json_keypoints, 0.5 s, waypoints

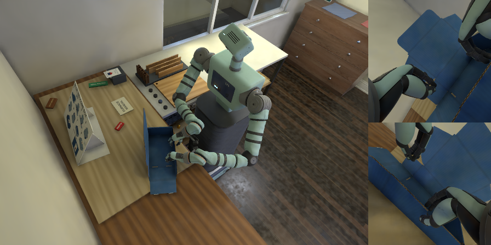R 457 48 887, 10 -5 -99, 86 -50 11, 20, tips 13 23 104, 18 56 105, 4 56 105. L 560 131 925, 35 -32 -88, -63 61 -47, 0, tips 13 -40 102, 19 -46 105, 3 -39 104. Base. Camera 920 601 2050, -42 -45 -79, -80 59 9
{"right": {"points": [445.8, 54.7, 1006.3, 440.0, 58.1, 884.8, 474.7, 38.2, 889.2], "thumb": [12.9, 23.2, 104.3], "index": [17.8, 56.3, 105.0], "middle": [3.7, 55.8, 104.8]}, "left": {"points": [518.7, 169.5, 1031.0, 553.9, 136.8, 920.5, 566.5, 124.6, 930.0], "thumb": [13.0, -39.6, 102.1], "index": [19.0, -46.3, 105.5], "middle": [3.3, -39.2, 103.8]}, "base": [0.0, 0.0, 0.000]}

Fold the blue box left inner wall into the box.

{"right": {"points": [445.7, 54.0, 990.9, 444.8, 54.7, 870.1, 469.6, 40.4, 873.2], "thumb": [13.0, 26.0, 104.2], "index": [17.6, 50.4, 105.3], "middle": [3.7, 49.6, 104.8]}, "left": {"points": [497.4, 186.3, 969.3, 531.6, 152.8, 858.8, 544.1, 140.4, 868.3], "thumb": [12.5, -40.4, 103.0], "index": [18.7, -44.0, 105.0], "middle": [3.8, -40.3, 104.3]}}
